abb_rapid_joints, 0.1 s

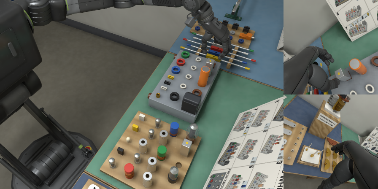R joints 115 75 -90 116 -104 84 -128, 443 -352 248, 0 0 -100, 98 -19 0, 96, tips 15 -12 123, 21 106 124, 4 106 125, -13 107 122, -28 104 102. L joints 80 61 -60 66 69 -68 11, 594 511 158, 0 2 -100, -99 -14 0, 46, tips 15 -16 124, 24 -77 126, 6 -77 125, -10 -40 66, -21 -39 59. Torso joints 304. Base. Camera 773 -259 807, -35 54 -77, 84 54 -1
T_ROB_R: MoveAbsJ [115.1,74.6,-90.3,116.4,-104.0,84.3,-127.6], vmax, fine, tool0;
T_ROB_R: g_MoveTo 96.0;
T_ROB_R: Set_thumb [14.9,-12.0,123.1];
T_ROB_R: Set_index [21.1,105.6,124.2];
T_ROB_R: Set_middle [3.9,106.2,125.3];
T_ROB_R: Set_ring [-12.6,106.7,121.6];
T_ROB_R: Set_little [-28.2,104.4,102.2];
T_ROB_L: MoveAbsJ [79.7,60.7,-60.4,66.5,68.8,-68.3,10.7], vmax, fine, tool0;
T_ROB_L: g_MoveTo 45.9;
T_ROB_L: Set_thumb [15.2,-16.3,124.4];
T_ROB_L: Set_index [24.0,-77.4,125.7];
T_ROB_L: Set_middle [6.4,-77.0,125.3];
T_ROB_L: Set_ring [-10.1,-40.4,65.8];
T_ROB_L: Set_little [-21.1,-39.0,59.5];
Set_torso [303.8];
Set_base [0.0,0.0,0.0];

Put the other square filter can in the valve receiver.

T_ROB_L: MoveAbsJ [80.0,59.2,-61.3,69.4,65.6,-69.7,14.7], vmax, fine, tool0;
T_ROB_L: g_MoveTo 45.8;
T_ROB_L: Set_thumb [15.4,-15.8,124.4];
T_ROB_L: Set_index [24.0,-76.7,124.9];
T_ROB_L: Set_middle [6.3,-77.0,125.2];
T_ROB_L: Set_ring [-10.2,-40.6,65.7];
T_ROB_L: Set_little [-20.9,-38.9,59.5];
